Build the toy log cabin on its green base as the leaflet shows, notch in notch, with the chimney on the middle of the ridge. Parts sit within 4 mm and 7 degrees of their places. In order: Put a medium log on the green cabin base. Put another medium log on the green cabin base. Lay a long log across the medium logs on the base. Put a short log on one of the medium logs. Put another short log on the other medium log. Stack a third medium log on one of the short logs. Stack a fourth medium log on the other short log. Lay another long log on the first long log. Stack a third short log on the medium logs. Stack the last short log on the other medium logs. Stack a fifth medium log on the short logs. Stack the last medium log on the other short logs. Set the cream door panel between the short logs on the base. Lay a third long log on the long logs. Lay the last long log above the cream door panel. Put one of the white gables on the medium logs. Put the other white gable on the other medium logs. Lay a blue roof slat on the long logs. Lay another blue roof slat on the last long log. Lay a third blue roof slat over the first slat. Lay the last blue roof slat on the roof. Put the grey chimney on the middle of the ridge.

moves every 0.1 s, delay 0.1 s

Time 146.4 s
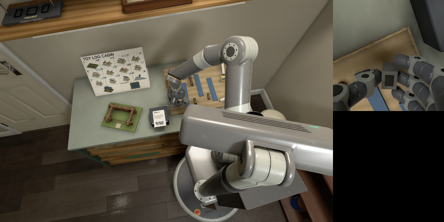C564 R500769397506600498406506532020t500479676i530517677m500522679r470517677e556628369

R501513500502501504500t500502499i500501500r500501500
R501507500m500495498
Rt500501500m500495499r500502501
Ri500501501
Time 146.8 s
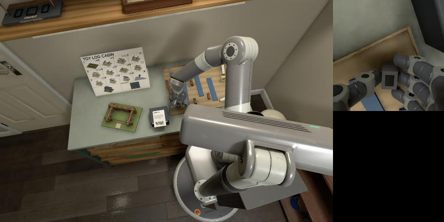C564 R500774397500600500406500533020t500479676i530517677m500522679r470517677e557630370

R500500500i500501500r500501500
hold
Rt500502499m500497499
Rt500501500m500499500
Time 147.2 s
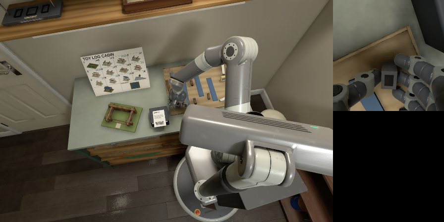C564 R500774397500600500406500533021t500478676i530518678m500522679r470518678e557630371

Rt500499500m500501500r500501501
Rt500498500i500502501m500502500r500503501
Rt500496500i500504501m500504500r500504501
Rt500495500i500505501m500505500r500505500
Rt500493500i500508500m500505500r500508500
Rt500495500i500507500m500503499
hold
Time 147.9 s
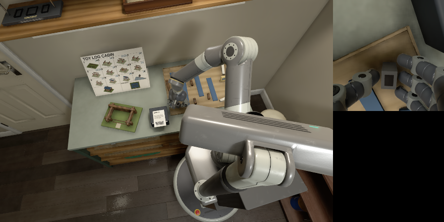C564 R500774397500600500406500533031t500472676i530523678m500527679r470524678e557630371

hold
R500498500
R500490500
R500482500
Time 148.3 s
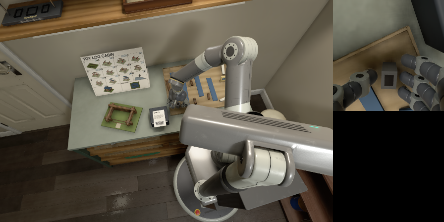C564 R500774397500600500406500533036t500470676i530528678m500528678r470528678e557629370

R501478500
R500479500
R500488500
hold
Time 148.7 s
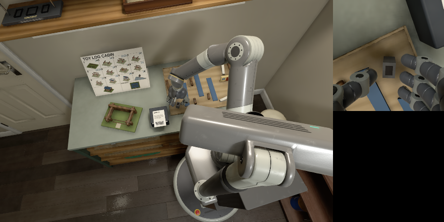C564 R500765398500600500406500533036t500469676i530528678m500528678r470528678e560624365

R500500500
hold
R501499500
R507493502500506500500
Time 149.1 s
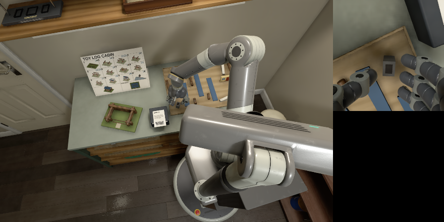C564 R500764397500600500406500533036t500469676i530528678m500528678r470528678e560624365

R515487504500513500500t500497500i500504500m500503500r500503500
R524488506500522500500t500490500i500510500m500510500r500510500e514491488
R530494508500530500500m500509500
R531499508499534500500
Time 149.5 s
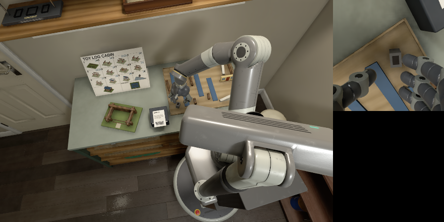C564 R506760399500600500414500551042t500467677i530532678m500532678r470531678e564621361

R529500508500534500500
R529501508500533500500
R529502507500532500500
R527506507500529500500
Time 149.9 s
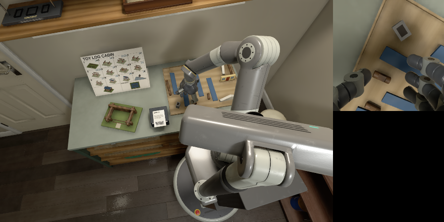C564 R520760403500600500452500588055t500460677i530538678m500538678r470538678e567618357

R524510506500523500500
R515515504500513500500
R506517502500505500500
R501511500
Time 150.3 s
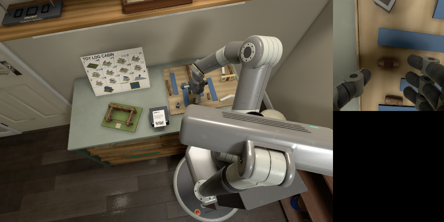C564 R530765406499600499485500599055t500460677i530538678m500538678r470538678e568618358

hold
hold
hold
R500509500500499504500e513508506
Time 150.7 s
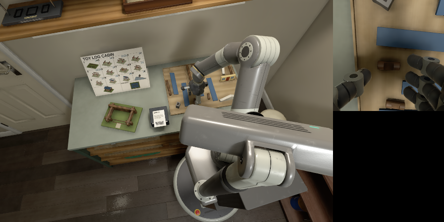C564 R530767406499600500486500599055t500460677i530538678m500538678r470538678e568620359

R501519500499498508500
R502522500499498507500
R501519500500499505500
R500510499
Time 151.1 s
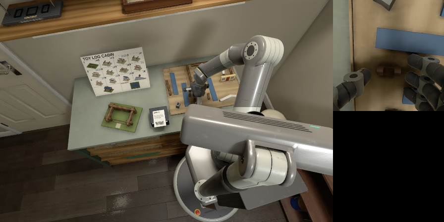C564 R530774406492600498483500599055t500460677i530538678m500538678r470538678e574625364

R501503500
hold
Rt500505500i500495500m500495500r500495500
Rt500506500r500494500
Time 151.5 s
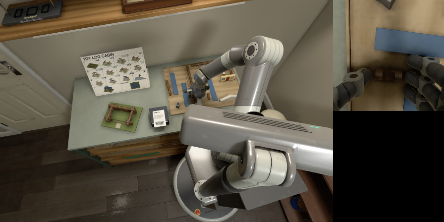C564 R530777406490599499483500599055t500460677i530538678m500538678r470538678e576627365

Rt500506500i500494500m500495500
Rt500503499i500499500m500499500r500499500
Rt500506498i500497499m500497499r500497499
Rt500509498i500495499m500495499r500495499
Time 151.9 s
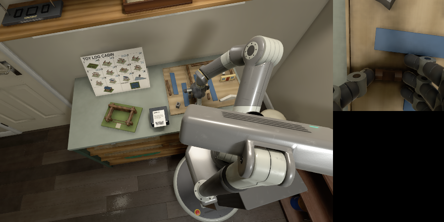C564 R530777406490599499483500599045t500465677i530533678m500533678r470533678e576627365

Rt500510498i500494499m500494499r500494499
Rm500493499
Rt500506499m500493499
Rt500504499i500499500m500493499r500499500
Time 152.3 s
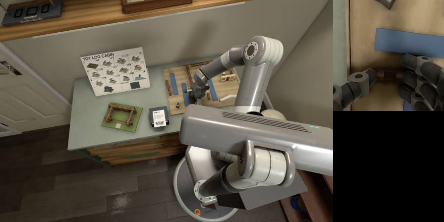C564 R530777406490599499483500599041t500469675i530527677m500534678r470527677e576627365

Rt500502499i500501500m500494499r500501500
R500497500t500501500i500502500m500495499r500502500
R499484500t500501500
R497468499500498500500t500501500r500502500
R486456495500493500500t500501500i500501501
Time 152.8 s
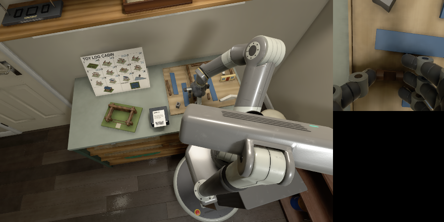C564 R530772406490599499483499599043t500468676i530528677m500534678r470528677e576625363

R473452490499489500500t500501500i500501501r500501501
R457461486499486500500m500496500e487485484
R445475482499484500500t500501500e481494497
R439488480499482500500e476501508
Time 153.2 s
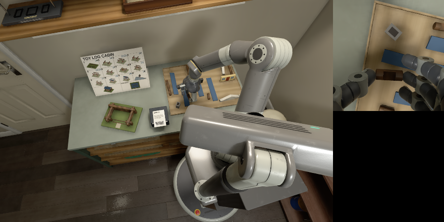C564 R515753400490599497465499594043t500467676i530530678m500533679r470530678e573616353

R437495480500481500500m500497499e473506514
R437498479500480500500e471509517
R437499479500480501500e469512518
R438500480500480501500e467514518
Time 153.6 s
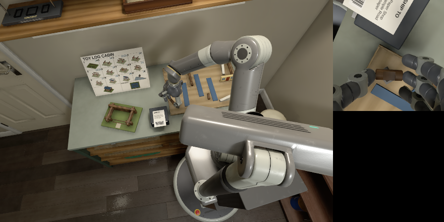C564 R487751391492600494439500579043t500467676i530530678m500533679r470530678e561618358

R438500479500480501500e465516518
R438500479500480501500e462518516
R438500479500480500500i500501500e459519513
R438500479500481500500e456521510
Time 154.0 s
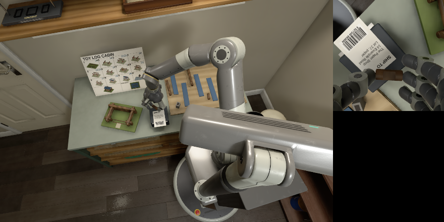C564 R460751381494599491418500557043t500467676i530530678m500533678r470530678e545625365

R438500479500482501500e455522507
R438502480500483501500e454523504
R440504481501485501500e454524501
R448508482501489501500
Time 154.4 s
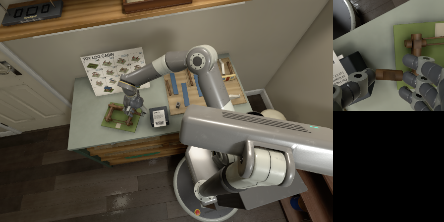C564 R435751372497599490406500535043t500467676i530530678m500533678r470530678e524635368

R459512486500492501500
R476516492500495501500
R491518498
R500512500
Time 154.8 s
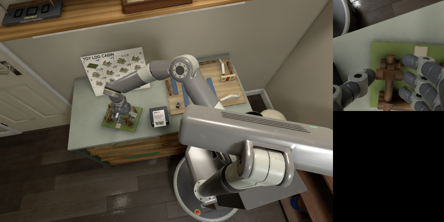C564 R417758365498599489402501521043t500467676i530530678m500533678r470530678e507645367

hold
hold
R500499500
R500501501
R499508500501500500500
